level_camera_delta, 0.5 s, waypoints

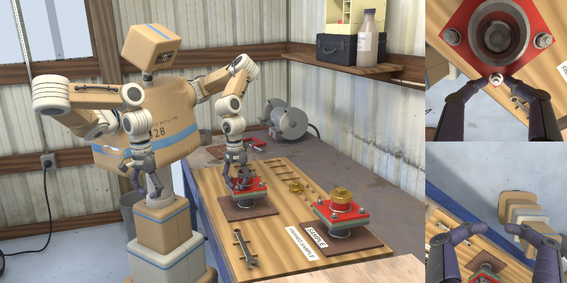R -228 499 1010, 0 100 0, -78 0 63, 24, tips 0 -21 130, 0 20 130. L 51 602 1271, 0 100 0, 88 0 -48, 26, tips 0 21 146, 0 -21 147. Base. Camera 740, -2 32 95, 100 7 0

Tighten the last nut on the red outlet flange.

R500500500500500500501t500500500i500500500 L500500500500500500489t500494500i500505500 B500500499
